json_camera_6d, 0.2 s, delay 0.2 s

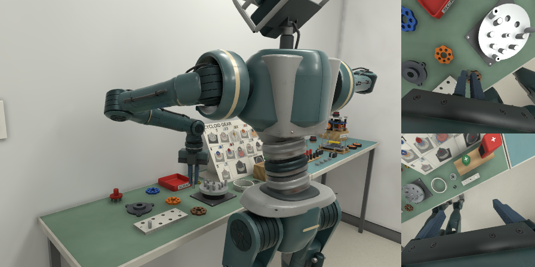R 373 -74 1297, -2 98 20, 87 -8 49, 110. L -28 181 1117, -2 98 19, 98 6 -19, 11. Base. Camera 503, 2 -98 -20
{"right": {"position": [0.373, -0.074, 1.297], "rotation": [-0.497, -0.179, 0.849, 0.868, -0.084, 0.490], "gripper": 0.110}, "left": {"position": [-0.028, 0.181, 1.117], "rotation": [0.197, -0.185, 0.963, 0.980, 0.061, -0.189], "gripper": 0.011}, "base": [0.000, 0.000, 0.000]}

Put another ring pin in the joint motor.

{"right": {"position": [0.373, -0.074, 1.297], "rotation": [-0.497, -0.179, 0.849, 0.868, -0.083, 0.490], "gripper": 0.110}, "left": {"position": [0.042, 0.154, 1.185], "rotation": [0.198, -0.189, 0.962, 0.980, 0.062, -0.189], "gripper": 0.000}, "base": [0.000, 0.000, 0.000]}
